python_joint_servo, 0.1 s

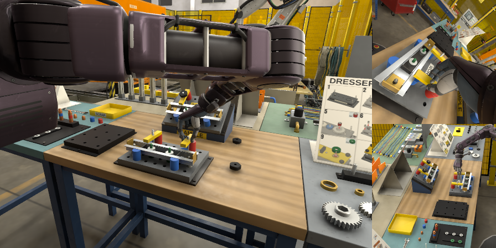R joints 87 59 -107 95 125 -53 -71, 452 -188 82, -2 2 -100, 1 100 2, 12, tips 12 26 105, 21 51 106, 5 52 105, -9 36 47, -19 35 42. Torso joints 702. Base. Camera -150 -433 366, 87 36 -34, 39 -92 2
arm.servo_j([1.524, 1.027, -1.869, 1.662, 2.183, -0.922, -1.236])
arm.gripper.move(0.012)
arm.move_thumb(0.012, 0.026, 0.105)
arm.move_index(0.021, 0.051, 0.106)
arm.move_middle(0.005, 0.052, 0.105)
arm.move_ring(-0.009, 0.036, 0.047)
arm.move_little(-0.019, 0.035, 0.042)
torso.move(0.702)
base.move(0.000, 0.000, 0.000)

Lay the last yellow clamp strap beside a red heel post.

arm.servo_j([1.509, 1.026, -1.868, 1.657, 2.180, -0.912, -1.244])
arm.gripper.move(0.001)
arm.move_thumb(0.015, 0.051, 0.095)
arm.move_index(0.017, 0.035, 0.100)
arm.move_middle(0.004, 0.041, 0.100)
arm.move_little(-0.018, 0.035, 0.042)
